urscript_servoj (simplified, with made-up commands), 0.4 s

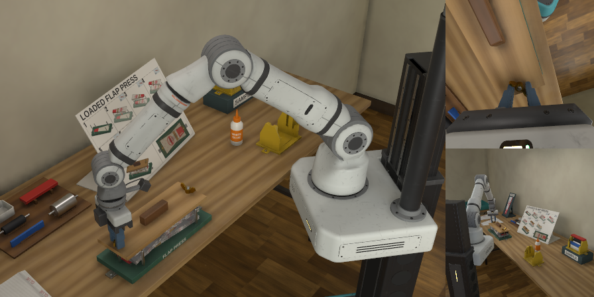R joints -7 47 88 0 45 162, 663 74 899, 0 -1 -100, -43 90 -1, 24. Torso joints 547. Base. Camera 587 1209 1943, -14 -81 -57, -99 17 0
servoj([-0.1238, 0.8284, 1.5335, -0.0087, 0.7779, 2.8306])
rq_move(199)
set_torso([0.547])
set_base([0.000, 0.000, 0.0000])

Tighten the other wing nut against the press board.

servoj([-0.1236, 0.8300, 1.5346, -0.0073, 0.7778, 2.6368])
rq_move(214)
set_base([0.000, 0.000, -0.0001])
